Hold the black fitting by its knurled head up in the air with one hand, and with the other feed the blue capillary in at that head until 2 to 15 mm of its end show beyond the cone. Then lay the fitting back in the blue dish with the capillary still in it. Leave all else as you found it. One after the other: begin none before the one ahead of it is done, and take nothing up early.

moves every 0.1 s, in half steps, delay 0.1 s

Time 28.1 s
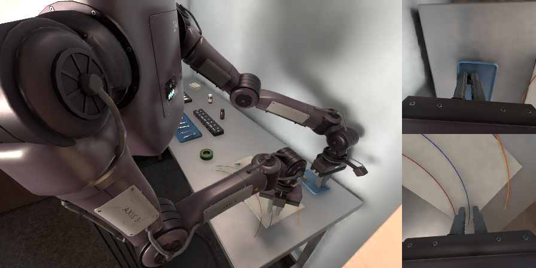C535 R554645344500600500594500465014e475588300 L608649374500600500405500468008e531565403

L476436497500510481500
R497500501 L467422492498512476500e448544536
R497502498 L455434494500514469500
L442456491499518467500
R498502499 L433474488499520462500
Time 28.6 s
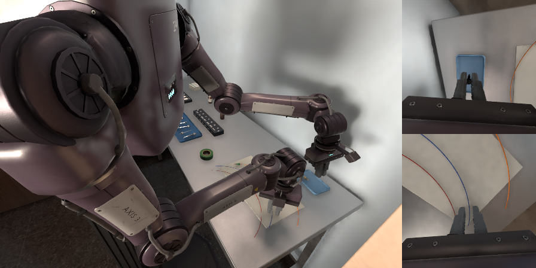C535 R554646344500600500594500465014e475588300 L600633373524597498405523478008e513578416

R498502499 L424484482498520457500
R498502499 L420492478497522458500
R498502499 L426494479496522465500
L436494482496518467500
R499502497 L439496484498516468500
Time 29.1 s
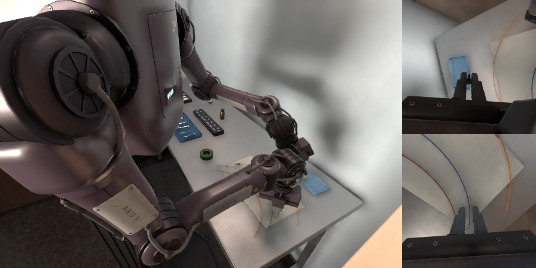C535 R554647345500600500594500465014e475588300 L581629369555583489417555494008e499569449

L441496485497516470500
L443494486497514470500
R498500499 L438492486497514466500e486500508
R498502499 L429490485498516461500e472518497
L423488484499518460500
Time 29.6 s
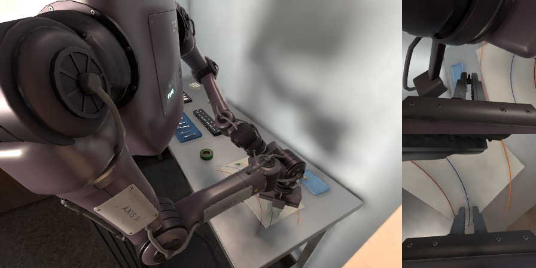C535 R554647344500600500594500465014e475588300 L564628365574563476436576504008e497564456

R498500499 L420488482498518457500
R498502499 L414490481497520454500
R499502497 L408488477498522452500
R498502499 L407486476497522451500
R498502499 L407486476496522453500e442528479
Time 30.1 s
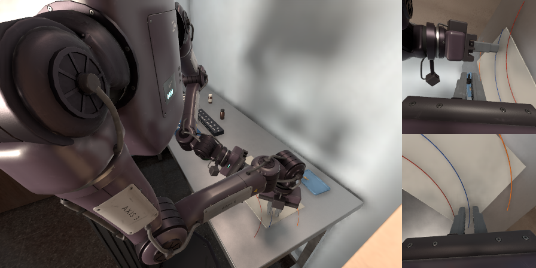C535 R554648344500600500594500465014e475588300 L541625361587529460473596511008e486571452

R498502499 L410488476496520456500e431524482
L427492482497516466500e441516485
R497500498 L450494486498512476500e460508490
L475498492
R499502497 L493500496499502497500
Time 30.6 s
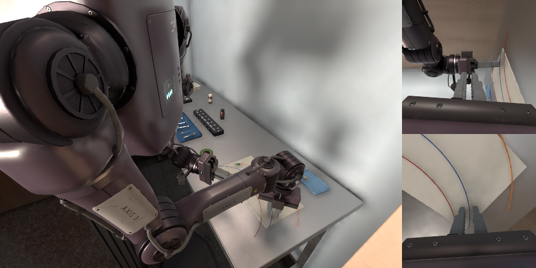C535 R554649345500600500594500465014e475588300 L523622357585501447505599510008e474574449

hold
hold
hold
hold
R497498498
R497498498 L499500497
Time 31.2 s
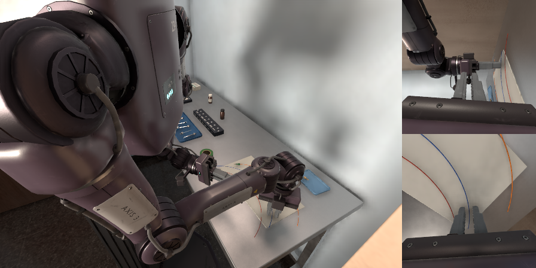C535 R554649344500600500594500465014e475588300 L522622357584500446507599510008e473574449

hold
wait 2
R498500499500500500497
R498504499
R498506499
R499508497
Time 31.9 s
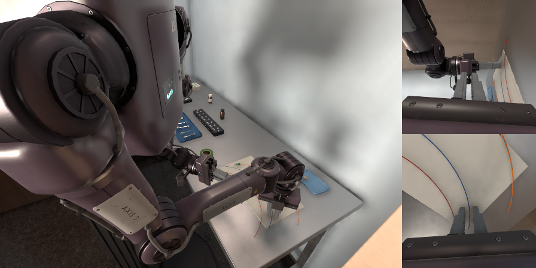C535 R554650344500600500594500465014e475588300 L523623357584500446507599510008e473574449

R498510499
R498510499501500498497 L498500499
R498498499500500500500 L498500499
R497498498499500502503
hold
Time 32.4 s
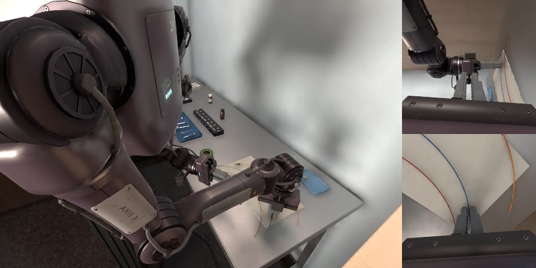C535 R554650344500600500594500465005e476588301 L522623357584500446507599510008e473574449

hold
R497498498501500498500
hold
R498500499
hold
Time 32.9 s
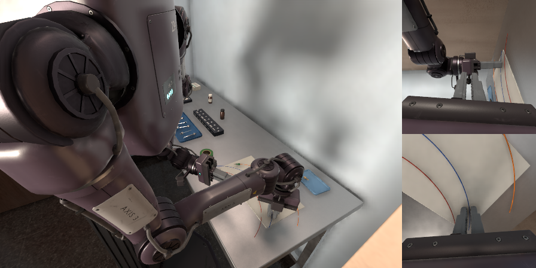C535 R554650344500600500593500465007e475588300 L522623357584500446507599510008e473574449

R500500500500500500497
hold
hold
hold
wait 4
R498488499
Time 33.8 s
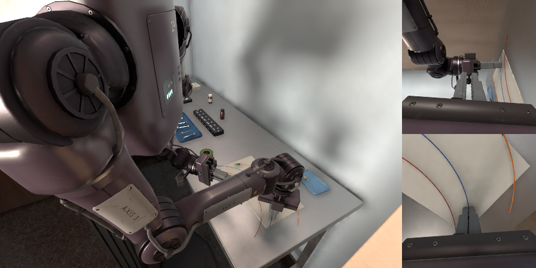C535 R554650344500600500593500464000e475588300 L523623357584500446507599510008e473574449

R497472498
R497454498
R496444500 L500498496
R492438505503500499500 L510500483e495506492
R490440508 L525502466e492512481
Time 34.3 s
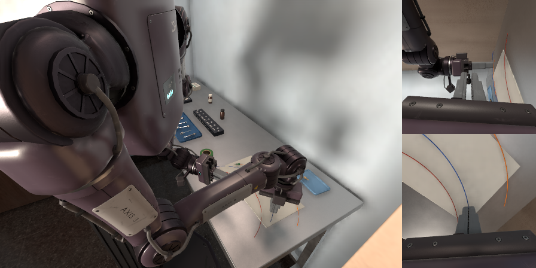C535 R554640345500600500594500465000e475588299 L523623356584500446507599510008e473575448

R487442511501500498500 L541506448e504522467
R487444513501500498500 L555508433e518530455
R488456512 L561508427e527532448
R490468508503500499500 L557508429
R493482503 L546506444
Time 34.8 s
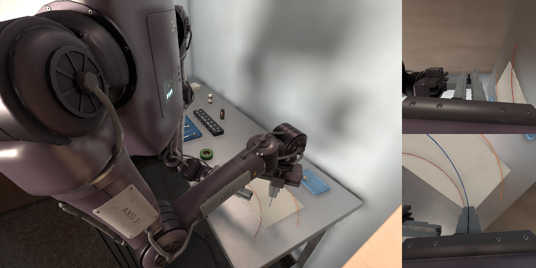C535 R551626348501600502594499465000e476588298 L537625340584499446507599510008e477582436

L531504460
L515502479
hold
hold
hold
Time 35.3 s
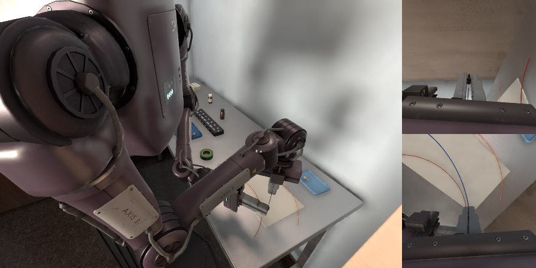C535 R550625348502600502593499465000e476588298 L543626333584500446507599510008e479584431

L497498498500498500500
hold
R500498500
hold
hold
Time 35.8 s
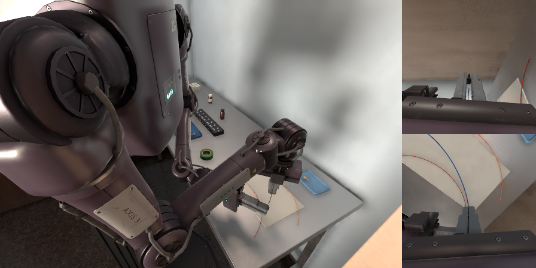C535 R551624349501600503593500465000e476588299 L543625333585500447506599510008e478584431

hold
R497498493
R495498490497498501500
R493498489
R492498490500500500500
R494500494
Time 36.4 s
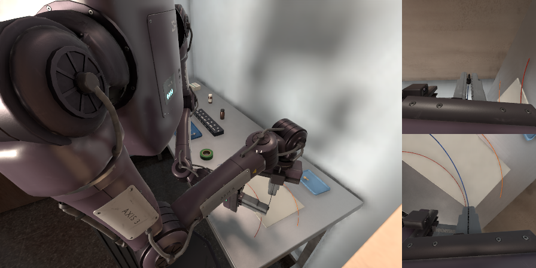C535 R550624347501600501594499465000e475588297 L543625333585500447506599510008e478584431

hold
hold
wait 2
R497498498
hold
R496500495
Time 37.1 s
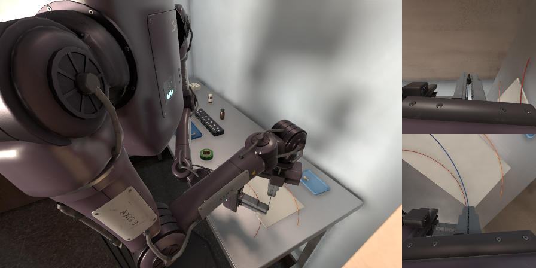C535 R549624346501600502594500465000e475588297 L543625333585500447506599510008e478584431

R494500494
R494500494
hold
hold
hold
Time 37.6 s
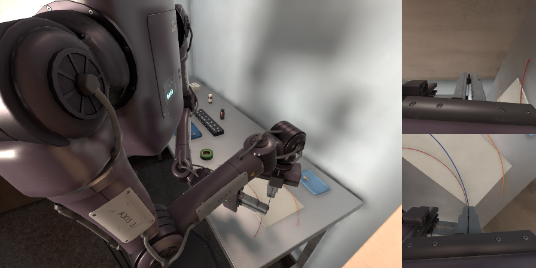C535 R549625345501600502594500465000e474589297 L543625333585500447506599510008e478584431

hold
R498498496500502500500
R495500492
R494500491
R494498491503502499500
R495498490503504499500
R493500489
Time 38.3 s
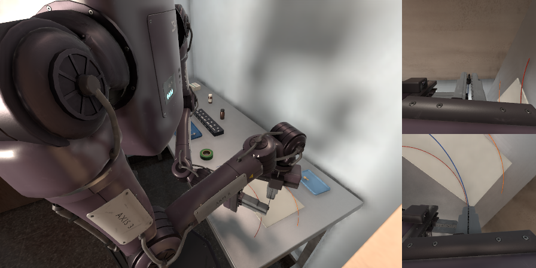C535 R548625344501600502593500464000e473589296 L543625333585500447506599510008e478584431

R493500489501502498500
R493500489501504498500
R493500489503506499500
R495500490503506499500
R494500491503504499500
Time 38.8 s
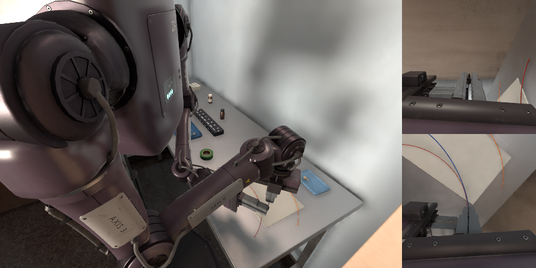C535 R547625341502600504592500460000e470589294 L543625333585500447506599510008e478584431

R494498494503504499500
hold
R498500499
R498500499
hold
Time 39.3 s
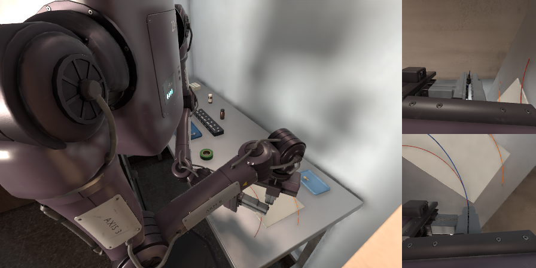C535 R546625340503600505591500458000e468590294 L543625333585500447506599510008e478584431

R498498499500500500514
hold
hold
hold
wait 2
R498496499
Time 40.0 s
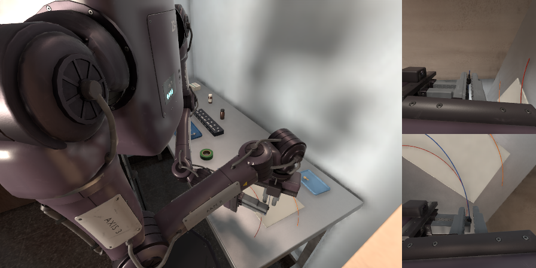C535 R546625340502600505591500458014e468590294 L543625333585500447506599510008e478584431

R504486500
R517474499500500500515
R541478483
R561488464500500500514
R569492455 L500500500
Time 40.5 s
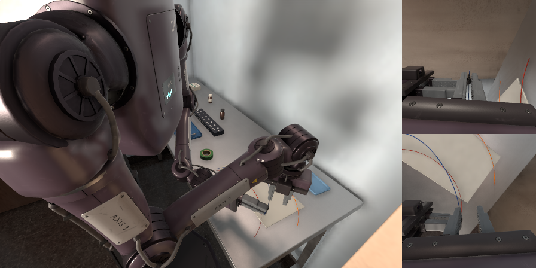C535 R553621337502600505591500457036e472589296 L543625333585500447506599510008e478584431

R567492454500500500507 L502500501
R555492463 L510498511505496508500
R539494474499500497500 L523498521509490520500
R517496487 L537498532514484532500
L548496541517480538500
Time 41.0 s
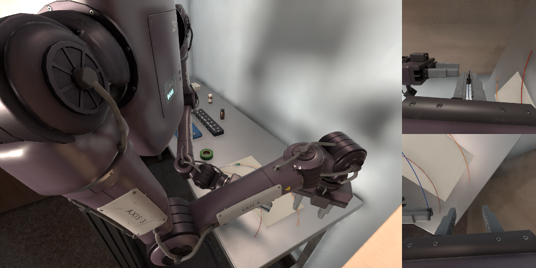C535 R568620328502600506591500458050e482587299 L547626336587511452495599515008e479583434

R498498499 L551496540517480541500
L550496533518480544500
L549496527517478545500
L545498522514478546500
L543498521512480547500
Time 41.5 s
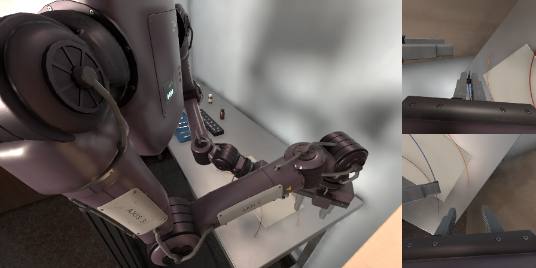C535 R568619328503600505591500458050e482586299 L563625346579556476449583525008e484582436

L545498522512480547500
L547496523512480547500
L546498525511480548500
L543498529508482549500
L541502529505482550500
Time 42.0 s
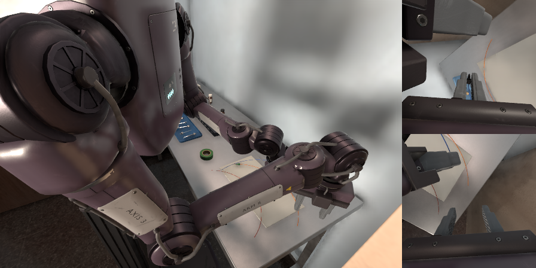C535 R568619328503600505591500458050e482586299 L576624353549587495415549519008e488587420

L539504528503482549500
L541502529503482549500
L546506532502480548500
L553510536500478542500
L560522541500476528500
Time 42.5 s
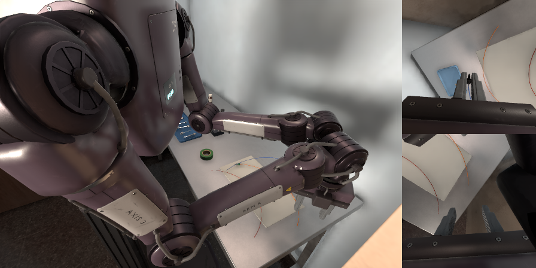C535 R568619327503600505591500458050e482586299 L587627360510600501401509504008e499586399

L566536545499474513500
L565554546499476502500
L559564542499478497500
L540558534502484497500
L526544523502490497500
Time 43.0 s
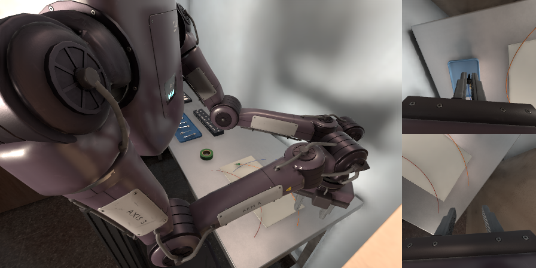C535 R568619328503600505591500458050e482587299 L604640371498600501401498483008e516577391

L512524512
hold
hold
hold
L499498502
